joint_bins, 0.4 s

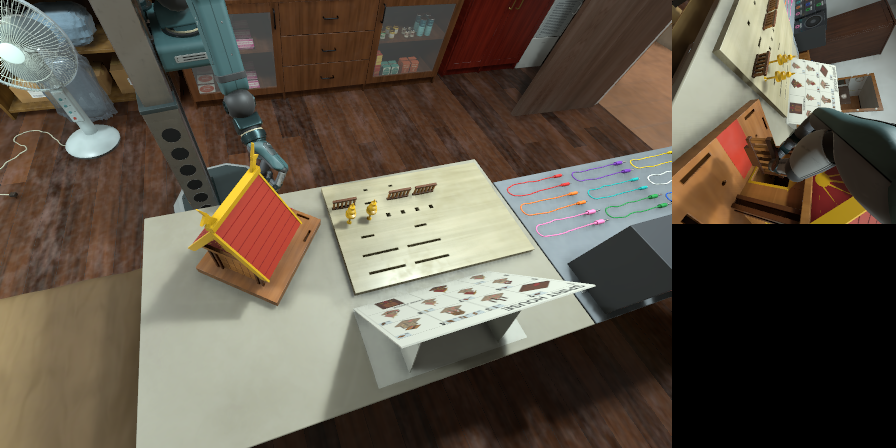R joints 82 45 110 -27 -47, 127 -609 924, -39 -43 -81, 69 -72 6, 0, tips 17 36 125, 17 54 126, 7 45 62. Torso joints 706. Base. Camera 30 -1140 1588, 28 47 -84, 91 -41 8

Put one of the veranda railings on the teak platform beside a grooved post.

120 155 71 161 128 0 128 128 128 128 128 128 128 128 128 128 128 128 128
